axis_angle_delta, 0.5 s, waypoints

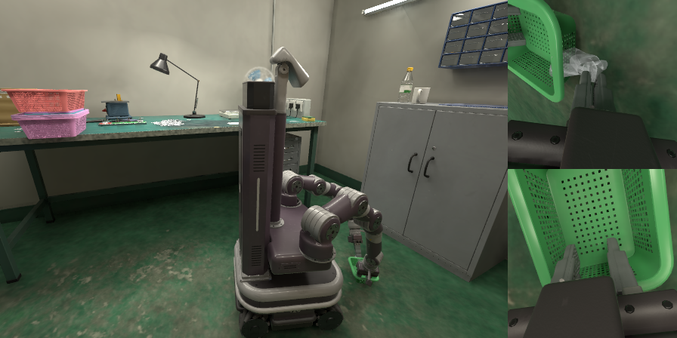R 455 51 23, 12 36 -93, 95 -32 0, 35. L 518 202 37, -3 -57 -82, 29 78 -55, 5. Base. Camera -261 -845 963, 12 94 -32, 99 -13 2

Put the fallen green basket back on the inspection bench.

right position: -0.1 -0.1 0.3; rotation: 0.16 0.98 0.09 0.8; gripper: 3.6
left position: 0.3 0.4 0.0; rotation: 0.89 -0.45 -0.04 1.9; gripper: 0.0
base: 0.0 0.0 0.0
